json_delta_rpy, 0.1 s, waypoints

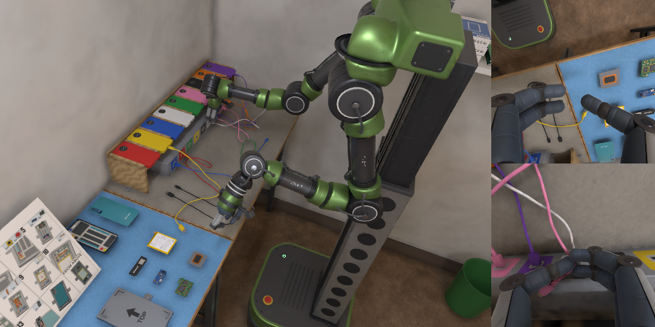R 631 -235 59, 7 -4 -100, 0 100 -4, 0, tips 0 -7 131, 12 4 131, -12 6 131. L 328 332 122, 8 1 -100, 34 94 3, 18, tips 0 18 129, 12 -17 131, -12 -17 131. Base. Camera 83 1015 1063, 21 -70 -68, -93 -36 9

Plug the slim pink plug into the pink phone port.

{"right": {"position": {"x": -14.6, "y": 8.6, "z": 3.1}, "rotation": {"roll": 0.0, "pitch": 0.1, "yaw": 6.0}, "thumb": {"thumb_x": 0.0, "thumb_y": 6.4, "thumb_z": -3.9}, "index": {"index_x": 0.0, "index_y": -3.5, "index_z": -1.9}, "middle": {"middle_x": 0.0, "middle_y": -4.6, "middle_z": -2.9}}, "left": {"position": {"x": -0.3, "y": -0.2, "z": 0.2}, "thumb": {"thumb_x": 0.0, "thumb_y": 0.1, "thumb_z": -0.1}, "index": {"index_x": 0.0, "index_y": 0.6, "index_z": 0.0}, "middle": {"middle_x": 0.0, "middle_y": -0.1, "middle_z": -0.1}}, "base": {"forward": 0.2, "left": 0.0, "turn_left": 0.0}}
